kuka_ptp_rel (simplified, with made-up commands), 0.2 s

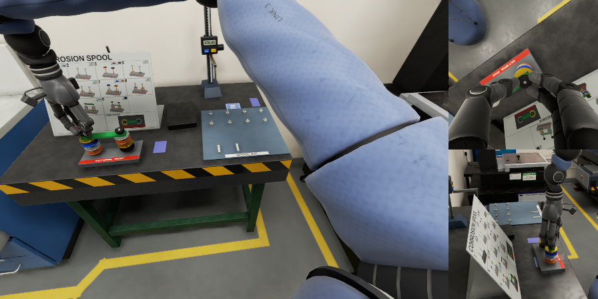R joints 112 0 -102 79 -82 24 130, 779 193 130, 0 0 -100, 79 62 0, 15, tips 0 -19 176, 15 20 178, -15 19 177. Torso joints 511. Base. Camera 133 -33 531, 67 -27 -69, -38 -93 0

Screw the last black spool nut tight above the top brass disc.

PTP_REL {A1 -0.70, A2 0.00, A3 0.99, A4 -0.23, A5 -1.01, A6 -0.87, A7 18.74}
GRIP(0.7)
